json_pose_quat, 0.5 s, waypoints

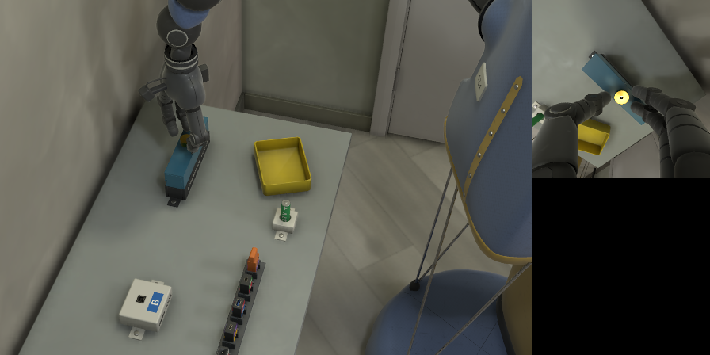R 696 -108 899, 0 0 -100, 40 -92 0, 33, tips 0 -29 176, 15 27 178, -15 27 178. Camera 674 1101 2117, -7 -66 -74, -100 9 2
{"arm": {"position": [0.696, -0.108, 0.899], "rotation": [0.000, 0.979, 0.206, 0.001], "gripper": 0.033, "thumb": [0.000, -0.029, 0.176], "index": [0.015, 0.027, 0.178], "middle": [-0.015, 0.027, 0.178]}}

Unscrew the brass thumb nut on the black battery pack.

{"arm": {"position": [0.697, -0.109, 0.899], "rotation": [0.001, 0.961, -0.276, 0.001], "gripper": 0.034, "middle": [-0.015, 0.027, 0.179]}}
